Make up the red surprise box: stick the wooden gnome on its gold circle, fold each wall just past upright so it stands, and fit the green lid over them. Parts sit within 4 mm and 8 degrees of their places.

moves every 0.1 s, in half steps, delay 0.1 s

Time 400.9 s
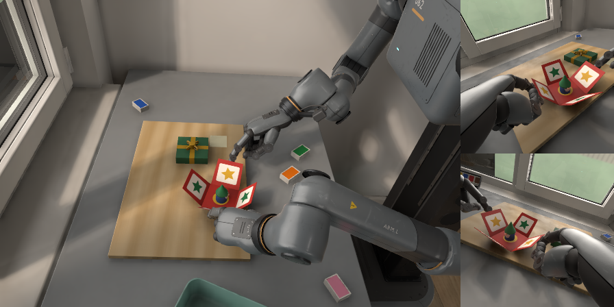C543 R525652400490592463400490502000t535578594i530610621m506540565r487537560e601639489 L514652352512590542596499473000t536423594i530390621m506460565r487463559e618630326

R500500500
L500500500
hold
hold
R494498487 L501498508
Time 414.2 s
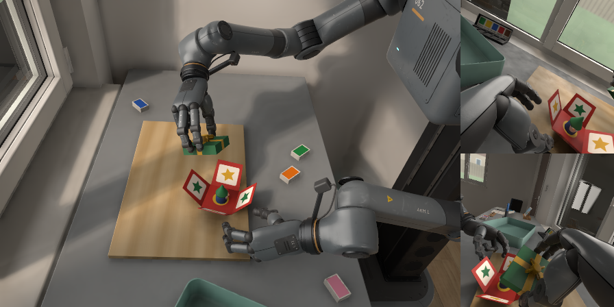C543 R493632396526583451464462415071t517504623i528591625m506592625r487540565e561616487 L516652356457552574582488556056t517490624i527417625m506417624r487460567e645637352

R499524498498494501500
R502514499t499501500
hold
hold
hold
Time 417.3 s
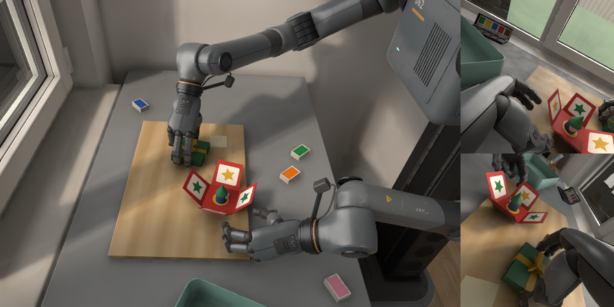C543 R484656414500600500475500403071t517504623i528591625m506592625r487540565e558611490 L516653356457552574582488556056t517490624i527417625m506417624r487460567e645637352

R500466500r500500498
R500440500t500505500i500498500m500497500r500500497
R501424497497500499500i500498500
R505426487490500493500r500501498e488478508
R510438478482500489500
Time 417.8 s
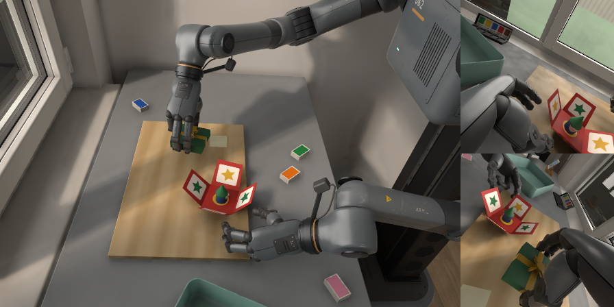C543 R484643413501600499475499403069t517505623i528591625m506590625r487540562e556608492 L516652357457552574582488556056t517490624i527417625m506417624r487460567e645637352

R514460472474500486500t501502500m500499500
R516480468470500483500i500499500
R516490467469500481500t500501500r500499501
R517490464470500483500r500499502
R517490466470500483500t500501500
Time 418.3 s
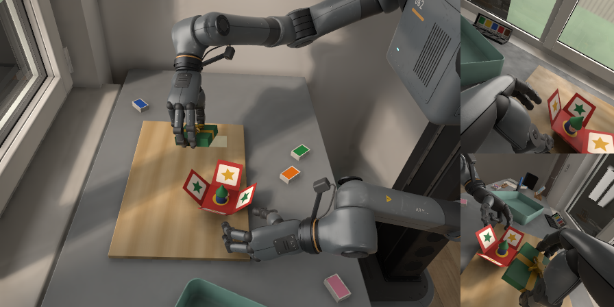C543 R488634404515595474473479406069t517505623i528590625m506590625r487541562e556609490 L516652357457552574582488556056t517490624i527417625m506417624r487460567e645638352

R518492468470500483500r500500502
R515496469473500484500t500500501
R514502472476500487500
R510516482482500490500t500501500r500500501
R506526493491500495500t500504500
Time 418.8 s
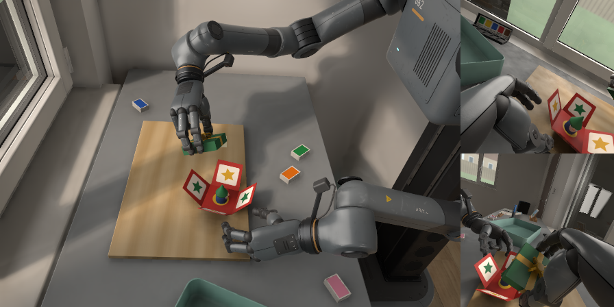C543 R493633395528583452469461413069t517504624i528590625m506590625r487541564e559614485 L516653356457552574582488556056t517490624i527417625m506417624r487460567e645638352

R501518497i500499500m500499500r500500499
Rt500504500i500498500m500498500r500500498
Rr500500497
hold
R500502500t500502500m500499500
R500512500t500501500i500499500 L499500503
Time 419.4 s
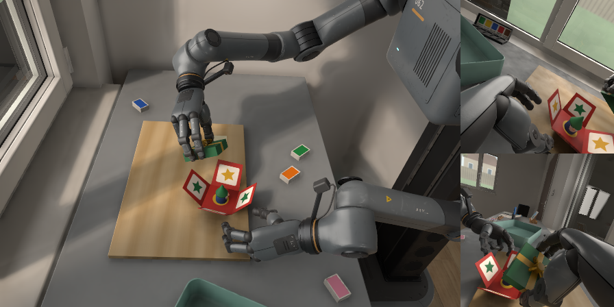C543 R493636394529582450469459414067t517506624i527590625m506590625r487541562e560616484 L516653356457552574582488556056t517490624i527417625m506417624r487460567e645638352

R500526500r500500501 L496500506
R503536501501500502500r500500502 L495500509e498500501
R503538501t500501500 L494500511e499498494
R502534499501500502500r500500502 L496500511e501498487
R501528497 L496498506500498500500e501498487
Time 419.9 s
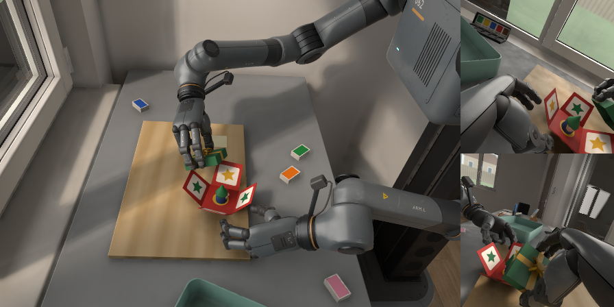C543 R493644395529582451469459414068t517505624i527590624m506590625r487541564e562617483 L515653359457552574582488556056t517490624i527417625m506417624r487460567e644637352

R507512490t500501500 L498498505
R512496483r500500501 L496500506
R514490483 L492500512
R512488483t500501500 L489500520
R511484482 L487500525e489504505
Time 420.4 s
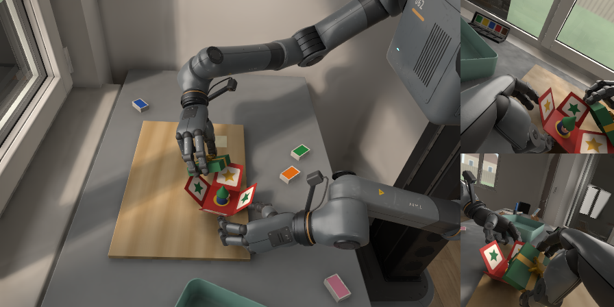C543 R496646391528582451469459414068t517505624i527590624m506590625r487540565e563618482 L514652361456552574581488557056t517490624i527417625m506417624r487460567e644638351

R511482480 L487500524e490502498
R512482479 L488498521e489502496
R512484479i500500501m500501500 L489498520e489502496
R512486479 L489500520
R511488480 L491500519
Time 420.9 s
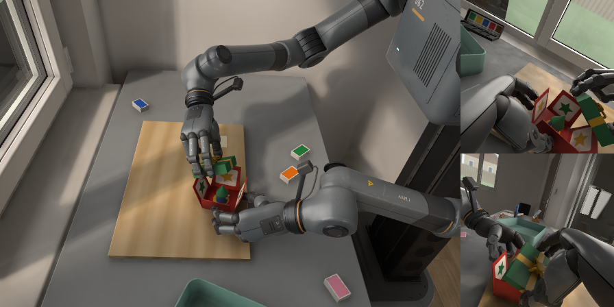C543 R499641386528582451469459414069t517505624i528590625m506590625r487540565e563619481 L510652367457552574581488557056t517490624i527417625m506417624r487460567e641639351

R510490482t500503500i500498500m500498500 L493500519e493502503
R509492485t500504500r500500498 L492500517e493500494
R508496488 L493500514e494500492
R507498490r500500497 L494500511e494500492
R504500494 L497500508
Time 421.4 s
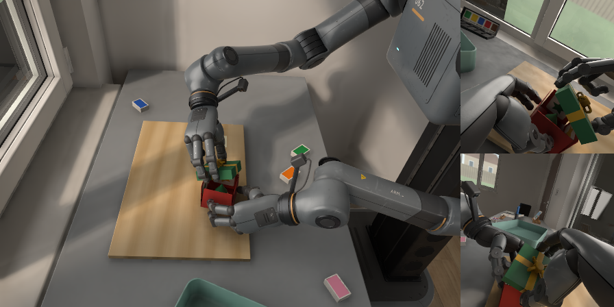C543 R501639381528582451469459414067t516506623i527589625m506590625r487541563e563619479 L508653372457552574581488557056t517490624i527417625m506417624r487460567e638639351

Rt501502500 L498500505
R502498499m500499500r500500501
Rt500501500i500500499
R500500500
Rt500501500m500500499r500500501
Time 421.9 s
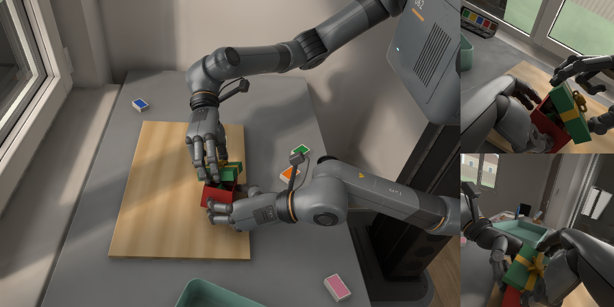C543 R502639381528582451469459414068t517506623i527590624m506589625r487541563e563619479 L508653372457552574581488557057t517490624i527416625m506417624r487460567e638639351

Rr500500501
R500500500502498499500r500500502
R502500499504496500500e487486506
R501500497509494500500m500500501e477474508
R501500497515492500500
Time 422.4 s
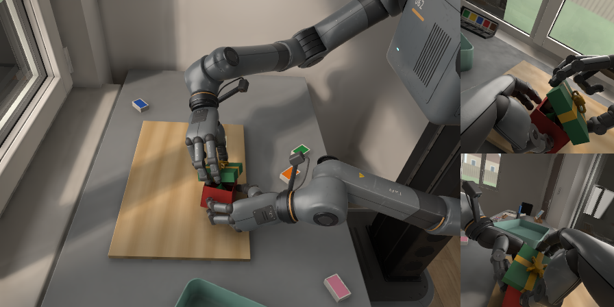C543 R502639381529584453471461412068t517505623i528590624m506590624r487540565e562618480 L508653372457552574581488557057t517490624i527416625m506417624r487460567e638639351

R502502495517488499500
R503504492519488498500
R503502492521490502500
R506502493519494509500
R506504493519498513500e488484503
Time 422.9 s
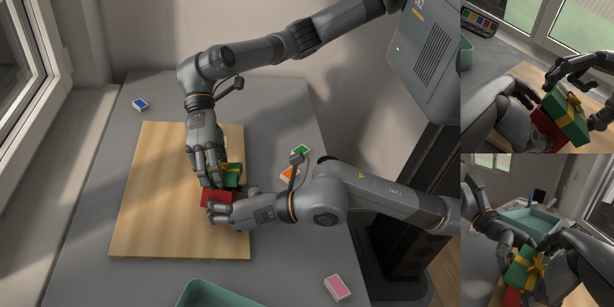C543 R503641380531591473480478404068t517505623i528590624m506590625r487541565e555610476 L508653372457552574581488557057t517490624i527416625m506417624r487460567e638639351

R506506493520500515500i500500501
R506506493522500514500
R505506491522500514500
R505506491519500513500t501500500
R506508493517500514500
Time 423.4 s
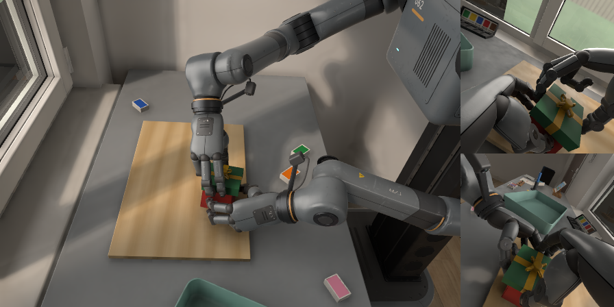C543 R503642378520597489482493402068t517505623i528590625m506590625r487541565e553606476 L508653372457552574581488557057t517490624i527416625m506417624r487460567e638639351

R505508496516500510500t500501501i500499500m500499500
R503504497512500508500t500502501
R501502497t500504500i500498500m500498500r500500499
Rr500500498 L503500497
R503500501500500500500t500504500r500500497 L506500493
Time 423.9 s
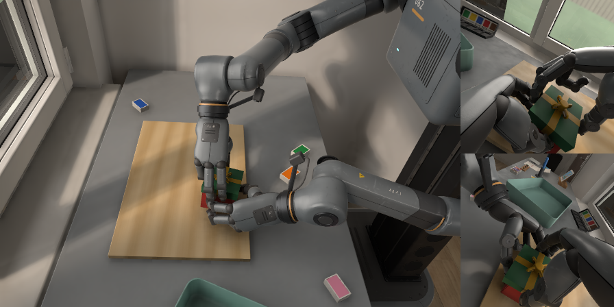C543 R504644378513599500482502402068t517506624i527590625m506590625r487541565e552604474 L508653372457552574581488557057t517490624i527416625m506417624r487460567e638639351

L509498487
R500500500t500503500 L514498478
Rt500504500 L518496472
L523494468
L526492464
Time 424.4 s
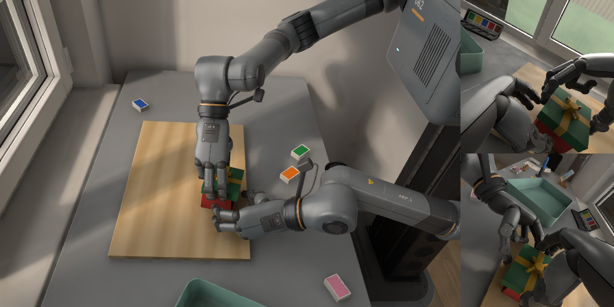C543 R504644378513599500482502402070t517504623i528591625m506590625r487540562e552604474 L512652366456552573581488557057t517490624i527416625m506417624r487460567e643637347

Rr500501499 L523490468
L517492475
L510494484
hold
hold
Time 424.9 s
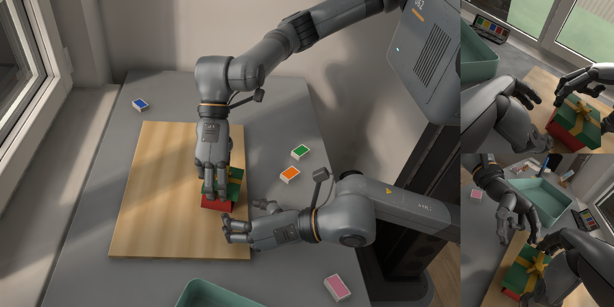C543 R504644378513599500482502402073t516502623i528592625m506592625r487541561e552604474 L516650360456552573581488557057t517490624i527416625m506417624r487460567e647634343

hold
R496502502499500492500
R493502503498500486500
R490504502498500490500
R492504501
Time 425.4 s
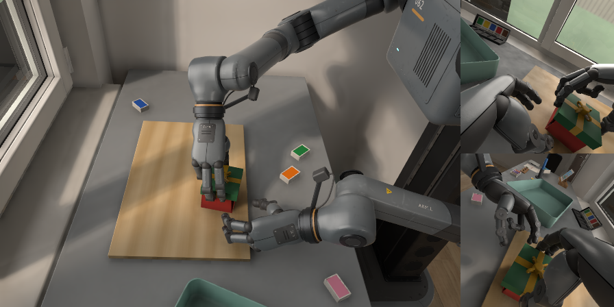C543 R503644378519598499482502402074t516502623i528592625m506592625r487541561e551604472 L516650360456552573581488557057t517490624i527416625m506417624r487460567e647634342

R496504502
R500506500
R500506500
R500504500t502508500
hold
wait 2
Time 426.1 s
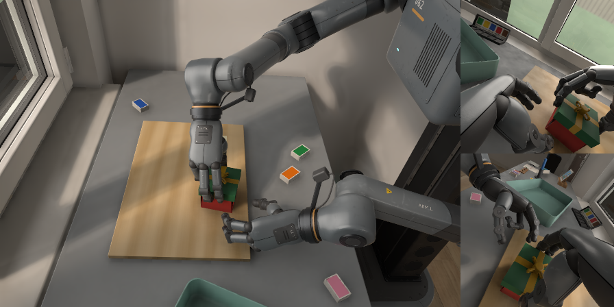C543 R502645378519598498482501402074t517502623i528592625m506592625r487541561e551604472 L516650360456552573581488557057t517490624i527416625m506417624r487460567e647634342

Rt500504501i500498500m500498500
Rt499500500i500499500m500499500
Rt500499500i500501500m500501500
Rt500499500i500502500m500502500
Rt500498500i500503500m500503500
R500502500t500497500i500503500m500503500
Rt500492500i501508500m500508500r500499502
Rt500492500i501508500m500508500r500499504
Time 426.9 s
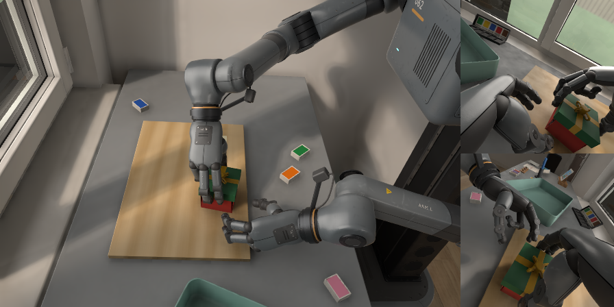C543 R502646378519598498482502402082t517497623i528596625m506596625r487541561e551604472 L516650360456552573581488557057t517490624i527416625m506417624r487460567e647634342

Ri500505500r500499504
Rr500500503
hold
Rt500501500r500500501
hold
hold
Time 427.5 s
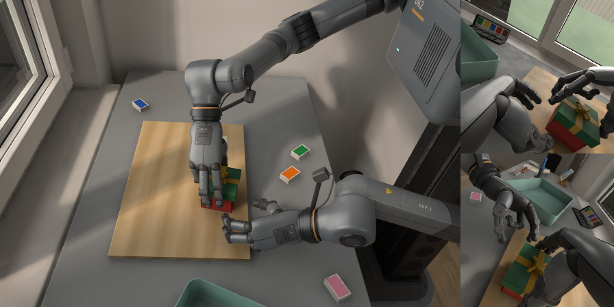C543 R502646378519598498482502402096t517491623i529603625m506603625r487540566e551604472 L516650360456552574581488557057t517490624i527416625m506417624r487460567e647634342

R501492502 L500498496
R500480500 L501492487
R500464500 L501486473
R500448500 L502480460
R500438500 L503476453
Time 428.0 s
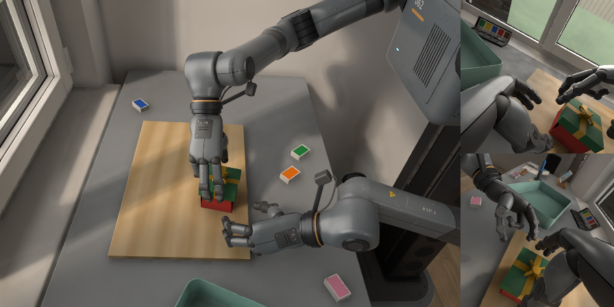C543 R502639378519598498482502402095t517491623i529603625m506603625r487540566e550602472 L516648355457552574581488557057t517490624i527416625m506417624r487460567e647633338

R500436500 L503474453
R500444500 L502478460
R500460500 L499484470
R500478500 L499490483
R500492500 L499496494
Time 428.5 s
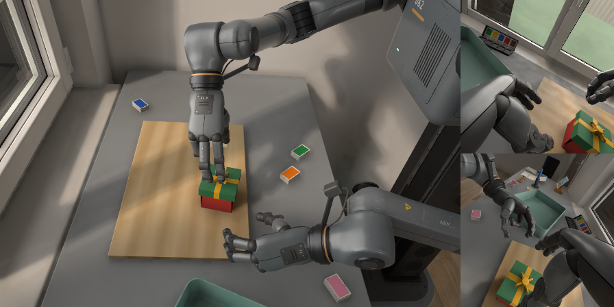C543 R502626378519598498482502402095t517491623i529603625m506603625r487540566e548597472 L517643345456552573581488557057t517490624i527416625m506417624r487460567e647629332

hold
hold
hold
hold
hold
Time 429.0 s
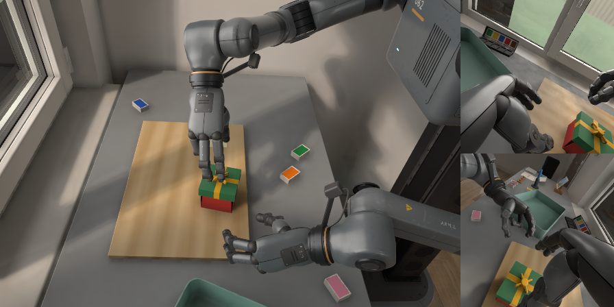C543 R502626378519598498482502402095t517491623i529603625m506603625r487540566e548597472 L516643345456552573581488557057t517490624i527416625m506417624r487460567e647629331

hold
hold
hold
hold
hold
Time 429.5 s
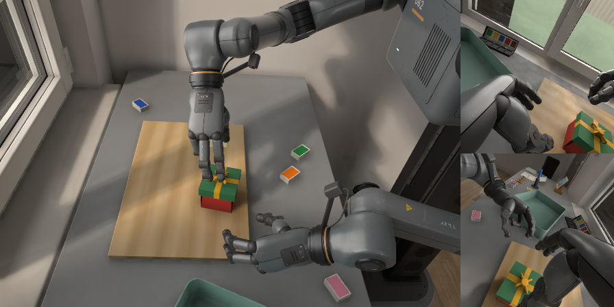C543 R502626378519598498482502402095t517491623i529603625m506603625r487540566e548597472 L516643345456552573581488557057t517490624i527416625m506417624r487460567e647629331

done
